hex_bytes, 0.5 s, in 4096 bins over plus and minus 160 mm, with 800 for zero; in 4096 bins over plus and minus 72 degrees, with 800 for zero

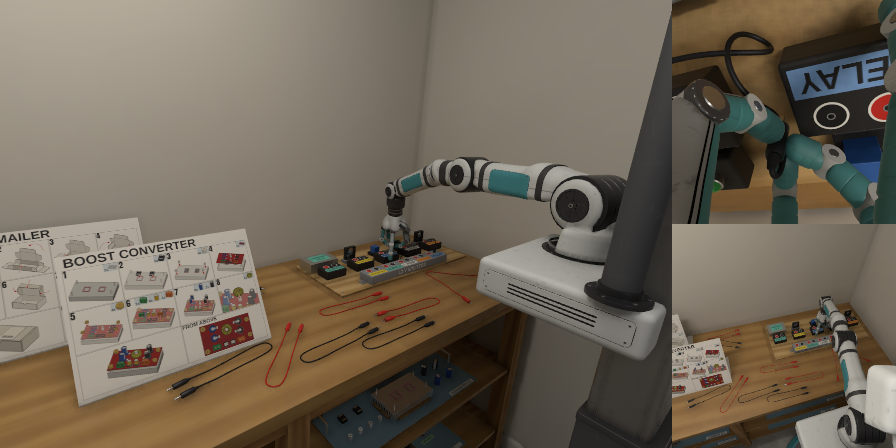R 264 515 1455, 6 99 15, -84 -3 54, 6, tips 0 -14 134, 89 -28 146, 5 6 132, -6 9 131, -88 -29 145. Base. Camera 570, 1 28 96, 100 -4 0

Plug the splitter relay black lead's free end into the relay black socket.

8CE84F76A800800800FFF8007F480D80E7F68028008008008008008007F2802802800800800
